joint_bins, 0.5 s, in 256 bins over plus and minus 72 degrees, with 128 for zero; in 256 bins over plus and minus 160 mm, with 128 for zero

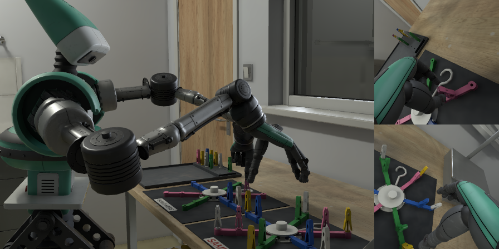R joints 62 65 -46 111 -120 79 -142, 524 -285 187, 0 0 -100, 100 0 0, 96, tips 15 -12 123, 21 106 124, 4 106 125, -13 107 122, -28 104 102. L joints 102 15 -115 69 77 -97 130, 579 154 84, -1 4 -100, -22 -98 -3, 12, tips 15 -29 124, 15 -66 126, 7 -45 65, -10 -42 57, -22 -41 52. Torso joints 300. Base. Camera 187 -1243 441, 14 98 -13, 99 -14 -2

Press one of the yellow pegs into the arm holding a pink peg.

128 128 128 128 128 128 128 255 128 128 128 128 128 128 128 128 128 128 128 128 128 128 128 142 157 125 155 121 139 110 36 128 128 128 128 128 128 127 129 134 128 128 130 129 129 131 128 128 128 128
